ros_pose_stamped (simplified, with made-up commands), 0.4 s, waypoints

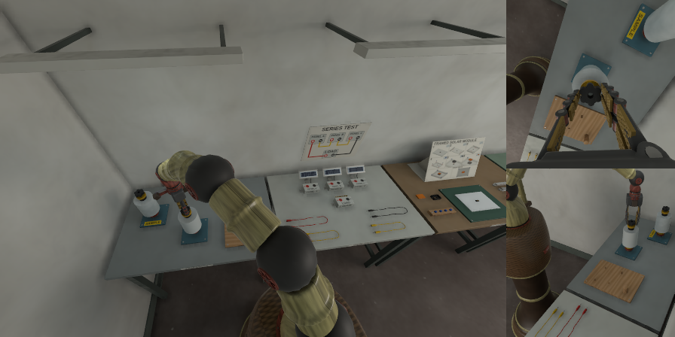R 661 321 257, 0 0 -100, 97 26 0, 45. Camera 56 170 1102, 65 -23 -73, -33 -94 1
pose: {position: {x: 0.6609, y: 0.3212, z: 0.2571}, orientation: {x: -0.608, y: -0.794, z: 0.000, w: 0.002}}
gripper: {position: 0.0454}

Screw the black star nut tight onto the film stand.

pose: {position: {x: 0.6604, y: 0.3205, z: 0.2601}, orientation: {x: -0.619, y: -0.785, z: 0.001, w: 0.002}}
gripper: {position: 0.0606}
